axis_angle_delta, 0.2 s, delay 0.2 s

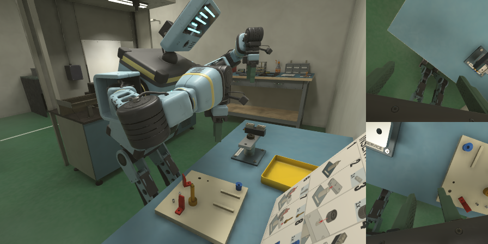R 394 -134 151, 0 0 -100, 51 -86 0, 38. L 389 320 295, 0 0 -100, 38 -93 0, 110. Base. Camera 625 -714 434, -51 79 -34, 85 53 -4

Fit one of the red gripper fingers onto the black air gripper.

right position: -3.3 -9.3 -1.4; rotation: -0.01 0.02 1.00 13.4; gripper: 3.5
left position: 0.0 0.0 0.0; rotation: 0.97 0.23 0.07 0.1
base: 0.0 0.0 0.0
